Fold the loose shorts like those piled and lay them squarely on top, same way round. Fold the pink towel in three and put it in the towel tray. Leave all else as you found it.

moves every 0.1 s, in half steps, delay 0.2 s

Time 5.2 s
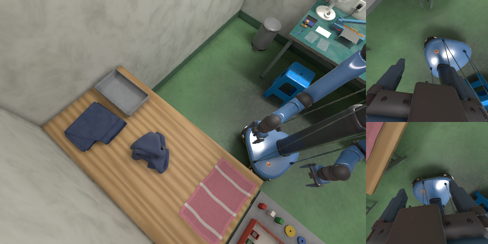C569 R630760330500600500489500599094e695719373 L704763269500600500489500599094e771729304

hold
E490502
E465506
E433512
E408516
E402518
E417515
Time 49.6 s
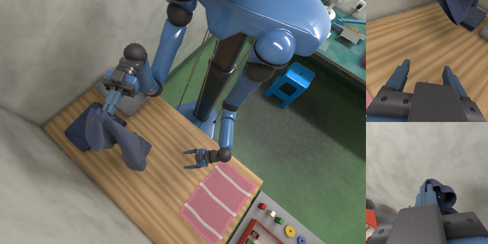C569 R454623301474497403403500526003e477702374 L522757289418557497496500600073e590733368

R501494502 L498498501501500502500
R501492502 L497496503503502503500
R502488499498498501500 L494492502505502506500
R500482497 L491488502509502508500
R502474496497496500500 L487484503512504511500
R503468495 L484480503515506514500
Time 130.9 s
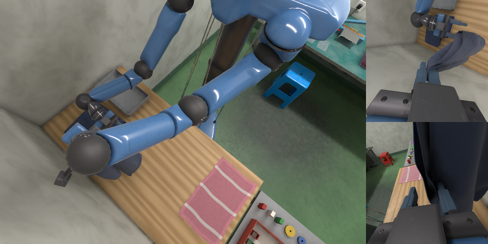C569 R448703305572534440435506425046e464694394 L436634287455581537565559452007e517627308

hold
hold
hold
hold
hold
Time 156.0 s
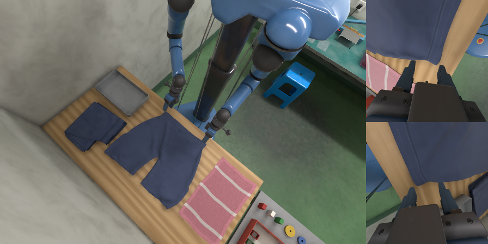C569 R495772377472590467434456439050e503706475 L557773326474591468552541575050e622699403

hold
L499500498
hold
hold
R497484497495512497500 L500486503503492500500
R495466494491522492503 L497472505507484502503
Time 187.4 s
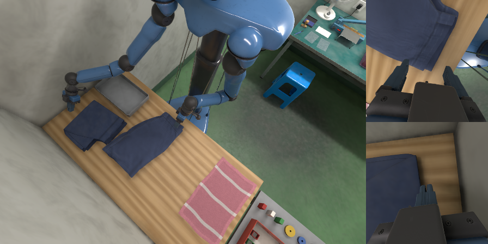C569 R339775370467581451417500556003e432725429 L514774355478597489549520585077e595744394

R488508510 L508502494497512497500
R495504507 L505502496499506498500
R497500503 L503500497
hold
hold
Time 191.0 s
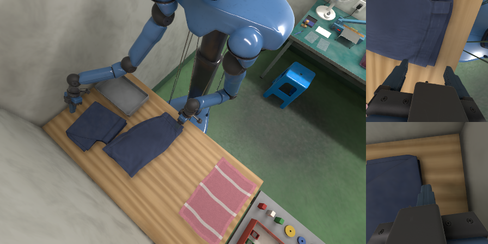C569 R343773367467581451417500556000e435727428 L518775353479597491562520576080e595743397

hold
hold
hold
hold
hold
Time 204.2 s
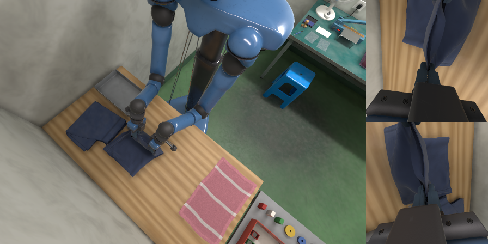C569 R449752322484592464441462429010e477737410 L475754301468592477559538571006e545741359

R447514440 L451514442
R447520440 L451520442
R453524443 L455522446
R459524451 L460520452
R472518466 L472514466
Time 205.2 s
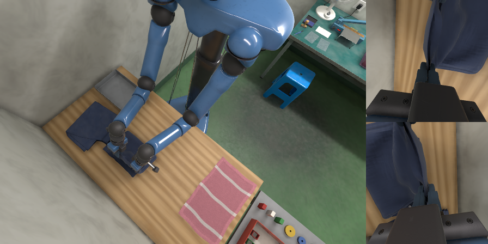C569 R428760296484592464441462428010e465721391 L454760277469592478560537571006e529727343

hold
R500502500 L500500500
R500510500e500510500 L500508500e500510500
R500524503e499526498 L501524502e500526500
R500540503e500538500 L501540502e501540502
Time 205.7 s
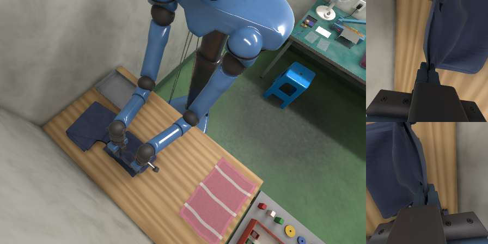C569 R428760296484592464441462429010e465721391 L455760277468592478560537571006e529728343

R500550500e500542500 L500550500e501542502
R500546500e500540500 L500548500e501542502
R500540500e500540500 L500542500e500540500
R500534500e499538498 L500534500e499540498
R501524502e497536497 L501522502e497536497
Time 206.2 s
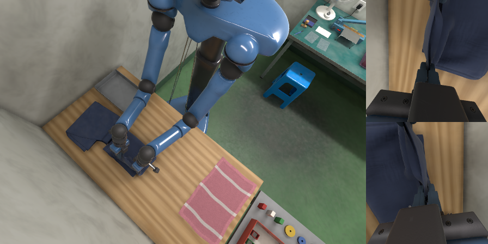C569 R428771296484592464441462429010e465730391 L455771277468592478560537571006e529737343

hold
hold
L500498500
hold
hold
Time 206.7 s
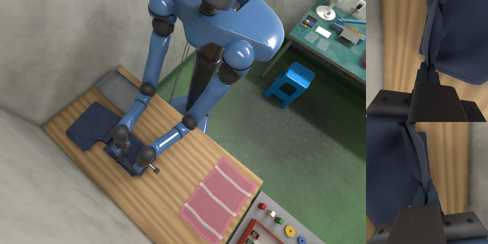C569 R428776296484592464441462429010e465737391 L454776277468592478560537571006e529744343

hold
hold
R495500497 L496500495
R489502491 L492502491
R481504480 L485506482500500503500
R473508471498502501500 L475508474498500504500
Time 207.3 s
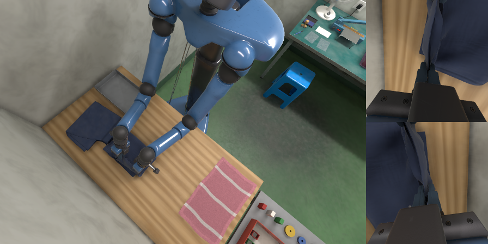C569 R427776296484592464441462429010e465737391 L454777276468592478560538571006e529743343

R469512466497502503500 L470512468497500503500
R469516466495500504500 L471516465495500504500
R472520469495500504500 L473520468494498505500
R477524472494500505500 L477522472494498505500
R481524477494500505500 L481522477495500504500
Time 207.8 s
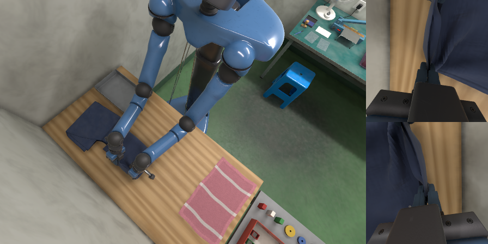C569 R421779288483591463441460430010e461728384 L448780269466591476559540570006e525738338

R486524483495500504500 L485522482495500504500
R491520489497500503500 L490516488
R495512494 L495512494497500503500
R497504497
hold
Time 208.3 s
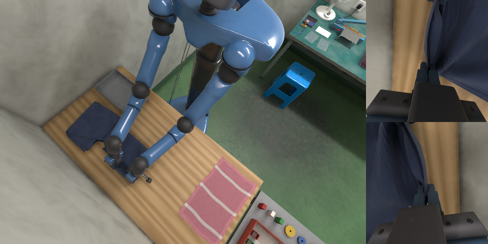C569 R416786283480589459443456431010e458720379 L443786264464589473557544569006e522733335

hold
hold
R496498498497500503510 L496496495498500501509
R492494494497500503520 L492494491497500503524
R492492491497500503500 L493492488497500503500
R492490491495500504540 L493492488495500504540
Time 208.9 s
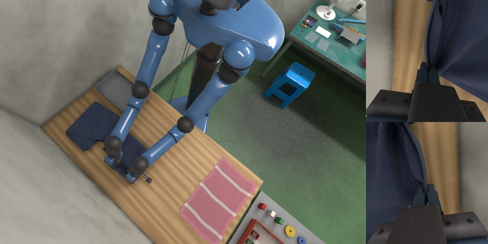C569 R415786282479588458443454432010e458719379 L442786263463588472556546569006e522733335

R491490489491500508500 L490488488492500506500
R487486485488500510530 L488486486491500508514
R486486483489500509500 L485486482491500508500
R485482482489500509503 L482486479492500506500
R483484480491500508500 L481484477494500505500
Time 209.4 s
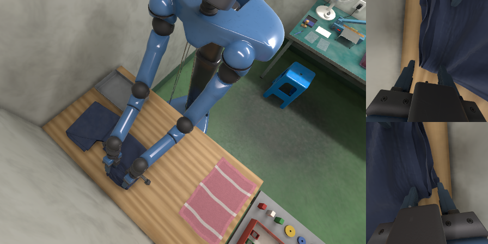C569 R413784279475585454445448434045e458720379 L440784260459585468554551566052e521732334

R485486482492500506500 L481482477494500505500
R486478483494500505500 L485480482494500505500
R488474486495500504500 L487474485495500504503
R488470486495500504500 L488472486495500504500
R491472492497502503503 L493470488497500503505
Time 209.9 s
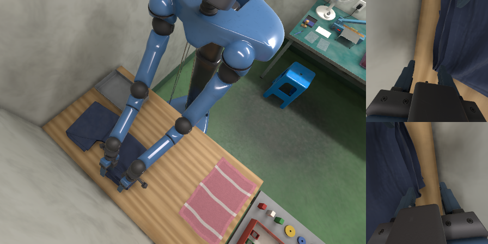C569 R408779274469579446449439439055e457716377 L434779253454580462551559562052e518728332

R499466508503502497500 L507466502502500499500
R510464531509500492505 L521460519506500495505
R517458543512498490500 L532458528509500492500
R520454549514500488503 L533454530511500491503
R525468558512500490500 L540470542511500491500
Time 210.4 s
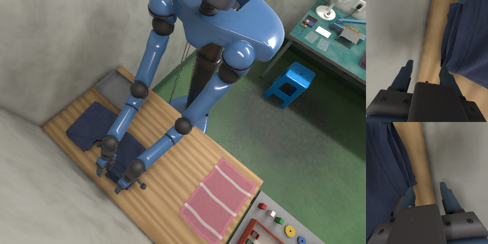C569 R407772273469579447449439440056e457719379 L434772252454580461551560562060e519728331

R535494570509500492500 L550494557509500492500
R540510579508500494500 L555508566508502494500
R541510583506498492505 L555508569509502495505
R541508583506498492500 L556510570509500495500
R541510583506500492500 L556510570509500495500
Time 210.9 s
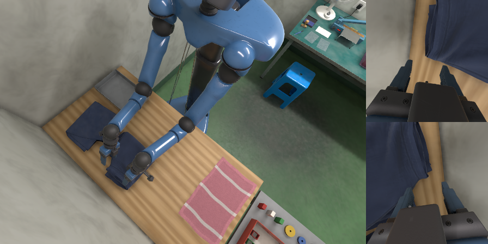C569 R415765292476586455444450434063e460733389 L447765265460586469555550567063e525738337

R540510582508500494500 L556510568508502494500
R540510582508498494505 L556510568508502494505
R541510580506498492500 L556510568509500495500
R540510582508500491500 L556510570509500495500
R540508582509500492500 L556510570508500494500
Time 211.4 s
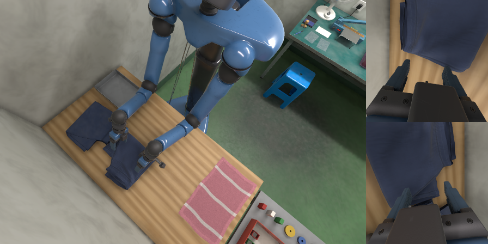C569 R426767314483590460442458430073e466748404 L462767284464590476558542570073e535749348

R540510582508500494505 L556510568509502492505
R540510582508500494500 L556508568510502494500
R540510582506500492500 L555508569509500495500
R540508582506498492500 L555510569509500495500
R540508582508498494500 L556510568508502494500
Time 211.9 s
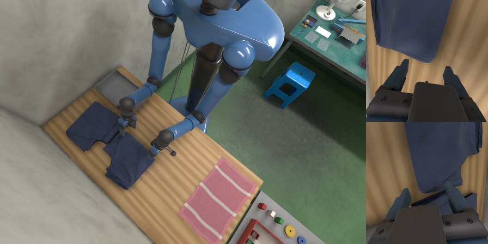C569 R437769337489593466439466428078e472756419 L478770302468593483560534573078e546757359

R529506557506500495500 L540506548506502495500
R511504522503500497503 L517502520503500497503
hold
R499504498502500499500
hold
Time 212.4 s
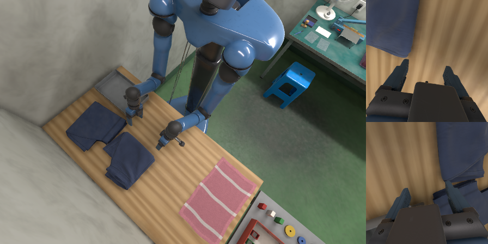C569 R445771353493595470438472426078e477761430 L489771316471595488561528574078e554761367

hold
hold
hold
hold
hold
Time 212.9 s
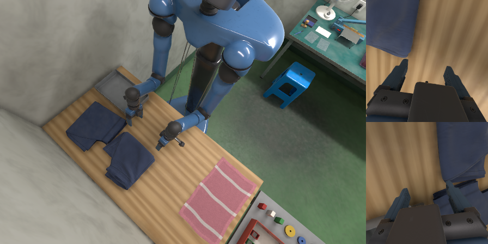C569 R444771353494595470438473426081e477761430 L489771316472595488561528574081e554761367

hold
R500498497499514498500 L497500500
R499498496498528494500 L496502498501500502500
R499500496496534493500 L495502497
R499500496496534493500 L496502495
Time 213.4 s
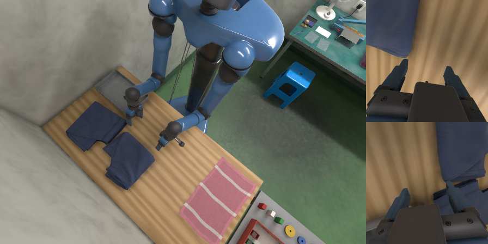C569 R444771353493595470435473429081e477761430 L489771316472595488561528574081e554761367

R501500494499534493500 L496502498501502502500
R499498496499534493497 L496500498501502502497
R499498496496532493500 L495500497501500502500
R499500496496532493500 L495502497
R499500496498534494500 L497502497503500500500
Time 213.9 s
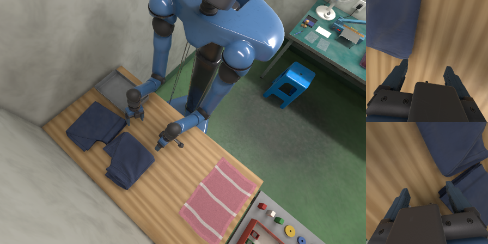C569 R444771351490595471414477454081e477760429 L487772315470595489562527574081e553761366

R499498496498534494500 L497500497
R500500497498532494500 L495500497
R500500497496532493500 L495502497
R499500496496534493500 L495502497501502502500
R499500496499534493500 L495500497
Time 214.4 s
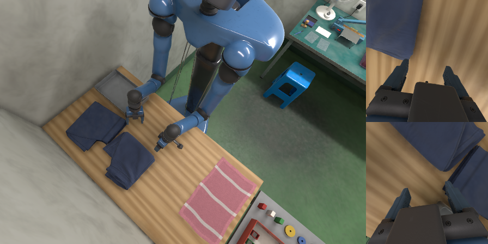C569 R444771350487595472403482484078e478760428 L486772314470595491561526574078e552760365

R500500497499532493500 L495500497501500502500
R499498496496532493500 L497502497
R499498496496532493500 L497502497501500502500
R499500496498534494497 L496502498501500502497
R500500497498534494497 L496502498
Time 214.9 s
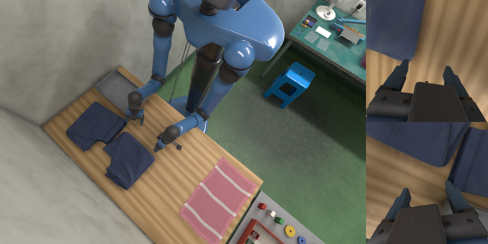C569 R444771349485595474402489516078e477760426 L485773313469595492561526574078e552760364

R500500497498532494500 L496500495
R499500496496532493500 L496500495501502502500
R499500496496534493500 L495502497
R500498497498534494500 L495502497
R500500497498532494500 L495500497501500502500
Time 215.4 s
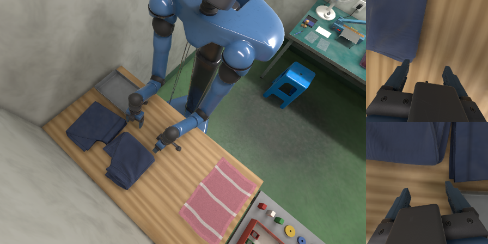C569 R443771348483596477410495543078e477759424 L484773312468595493561526574075e551760363

R495502494497532497500 L495502497503500500500
R492504491497532503497 L493504495504500502500
R492506491495532504500 L492504494504502502500
R492508491495532504500 L492504494504502502500
R492506491497532505500 L491504495
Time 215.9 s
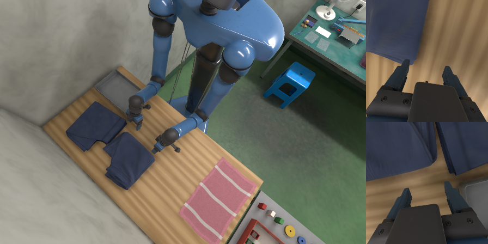C569 R443772347480596480428500570074e477758422 L482774311467594495562525574075e550759362

R492506491497532505500 L489506493503502500497
R492506491495532504497 L489506493504502502500
R489506491495532504500 L492504494504500502500
R491506492497532505500 L492504494504500502500
R492506491497530505500 L492504494504502502500
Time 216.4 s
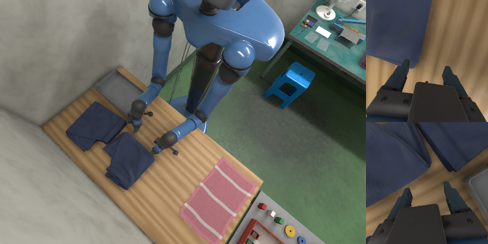C569 R440774344471594484453500588071e478758420 L480776309466594499563523574075e549758360

R492506491497530505500 L492504494
R494506492495532504500 L491504495503502500500
R494504492495532504500 L491506495504502502500
R492506491497532505500 L492506494504500502497
R492506491497532505500 L492504494504500502500
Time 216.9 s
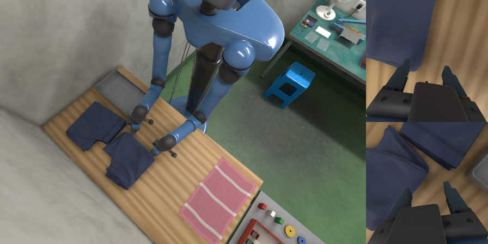C569 R438776342462592491482502598071e478756416 L477777307465594502563522574072e547757358

R494506492495532504497 L489504493504502502500
R492506494495532504500 L489504493
R494506492497532505500 L492504494503500500500
R494506492497532505500 L493504495504502502500
R494506492495532504500 L492504494504502502500
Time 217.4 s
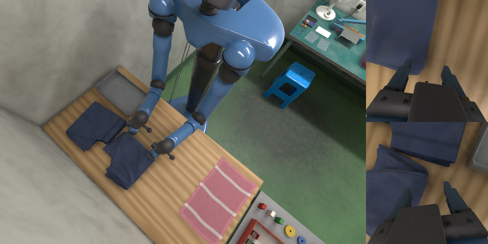C569 R436778339457590501516506599071e478754411 L474779305464593507564520574069e545756355

R494506492495532504500 L491504495504502502500
R495506494495532504500 L491504495504500502497
R495504494497530505500 L492506494504500502497
R495506494497530505500 L492506494
R495506491495532504500 L492504494503502500500
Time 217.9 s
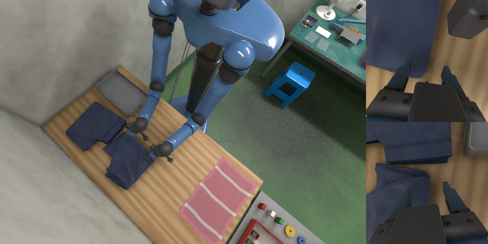C569 R434780337455589511545511589068e477750405 L472780304463592511564517574069e544755353

R496508493497530503497 L491506495504502502500
R496518495500518500500 L495518497504500499500
R499530498503506497500 L499530498505500496500
R501536502505500496500 L500534500505500496500
R501534502505500496500 L501534502505500496500
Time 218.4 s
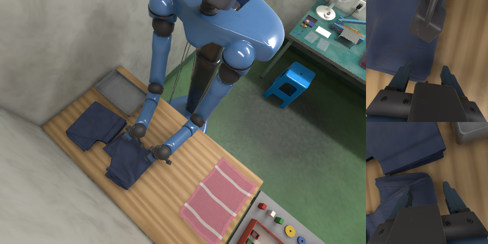C569 R433783335457587521566514574065e476746399 L470783302462592515565515574066e542753351

R500526500 L501528502
R500518500 L500518500
R501516502 L500516500
R501514502 L501514502
R502510499 L501510502
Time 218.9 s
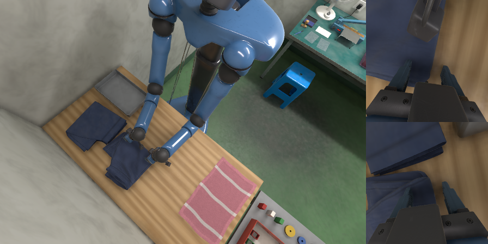C569 R433791335459588524566511574065e475746398 L470791302465592518566511575066e542753350

hold
hold
hold
R499502498500498500494 L497502497500500500494
R496504495500498500488 L496504495498500501487
R495504494498500501500 L495504494
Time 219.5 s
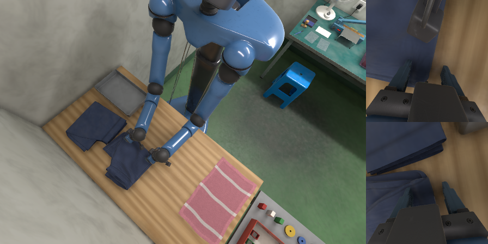C569 R433792335458588524566511574065e475746399 L470793302465592517566511575066e543754351

R495502494497500503481 L495502494498500501481
R493504495498500501500 L492502491497500503500
R493504495498500501494 L493502495497500503491
R493502495497500503500 L493502495497500503500
R495504497497500503490 L495502494495500504490
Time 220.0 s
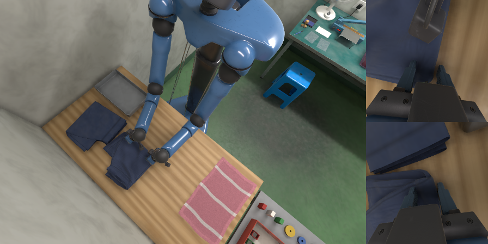C569 R432793334457587522566514574046e475746398 L468793301463592516565514574047e542753350

R495504494495500504490 L495502494495500504490
R493504495495500504494 L496502495495500504495
R493504495497500503500 L495502494
R493504495498500501492 L494502492497500503490
R492502494 L491500492
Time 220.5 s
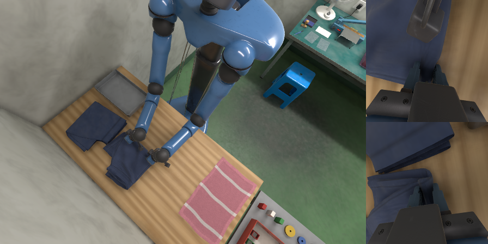C569 R430792332454587518565519573027e475746399 L467793300460591512565519574031e543754351

R493504495500500500492 L492500494500500500490
R493504495 L494502492500500500490
R493506495 L495502494
R495504497500500500493
R496506498500500500493
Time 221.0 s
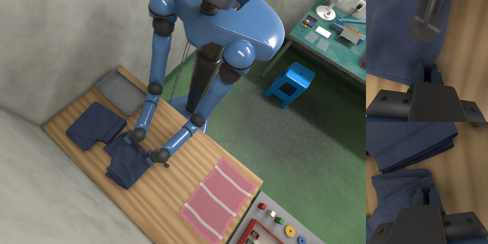C569 R429792331453587518565521573015e475745398 L466792298458590510565521573016e542753350

R497506500502498499494 L499504498502500499492
R496506501502500499494 L499504498502500499492
R496508501500500500495 L499504498502500499493
L499504498500498500493
L499504498499498498493
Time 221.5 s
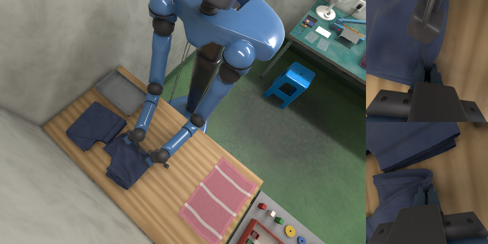C569 R429791330453587517565521573009e475745397 L465792298458590511565521573015e542753350

L499504498500500497500
hold
hold
hold
hold
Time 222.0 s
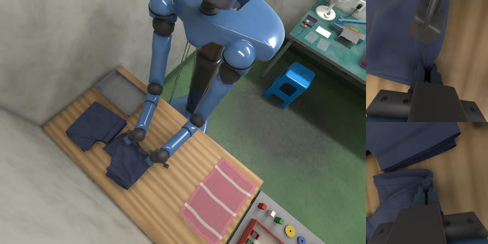C569 R429791330453587517565521573009e475745398 L465792298459591510565521573014e542753350

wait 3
R494496499 L499492496
R493484498 L498480494
R493476498 L496474495
R495472497 L496470495
R496470498 L497468497
R497470500 L499470498
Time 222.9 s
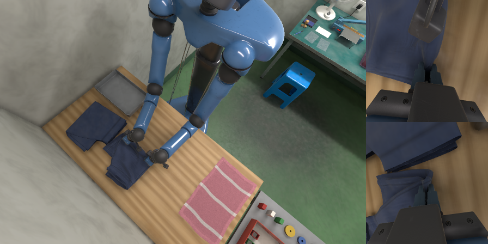C569 R428789330453587517565521573008e474745397 L465789297459591511565520574014e541752349

R497482500 L499482498
hold
hold
hold
R501508502 L503508500
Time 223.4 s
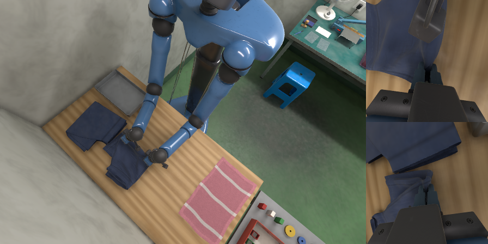C569 R428783329453587517565521573008e474744396 L464783296459591511565520574014e540751348

R503516503 L504518502
R504520505 L503522503
R504522505 L503522503
R501522504 L503522503
R501520504500500500512 L503520503
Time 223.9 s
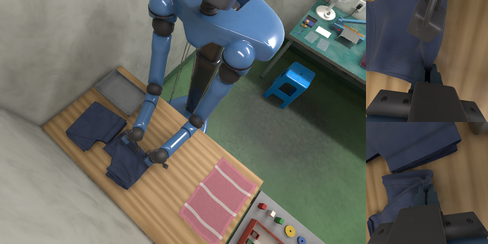C569 R428786329453587517565521573008e474744397 L465787297459591511565520573014e540752348

R505512506 L501512502
R506502508500500500532
R505500509 L502502499
R508498509500500500537
R511490509498498494500
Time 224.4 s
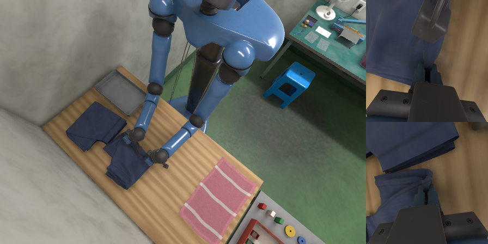C569 R429790331453587517565521573016e475746398 L465791297459591511565521573014e541752349

R512480508493498488521
R512476508488498486500
R512478508488496486500
R509482508490496485500
R506486508490496485504
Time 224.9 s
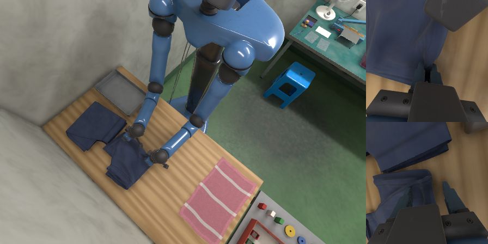C569 R432786333459591512565520573066e475748402 L465791297459591511565521573014e541753349

R505490506490496485500
R504488505490498485500
R505488506490498485500
R504488507491496486500
R503492503494498492500
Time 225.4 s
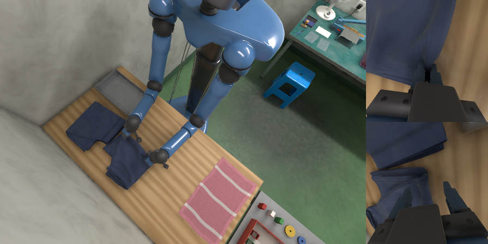C569 R434782335472596501565518573070e473751407 L465791297459591511565521573014e541753349

R500498500497500497503
L500500500
hold
hold
hold
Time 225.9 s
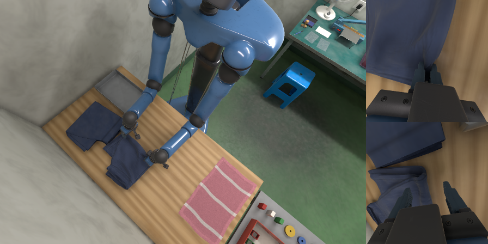C569 R434781336479598496565517574070e472752408 L465791297459591511565521573014e541753349

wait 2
R495500491498500501495
R487504482498500501491
R486508483498500501500
R491512489
R496520493500500500500
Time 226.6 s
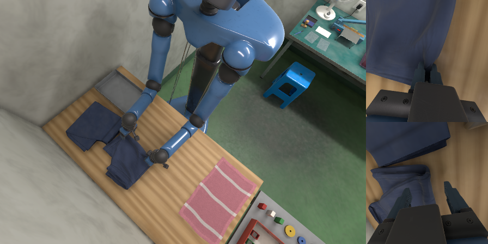C569 R432781333478597496565518573068e472751407 L465791297459591511565521573014e541753349

R500528497503500497500
R500534500505500496500
R500536500505500496500
R501532502503500497500
R500524500
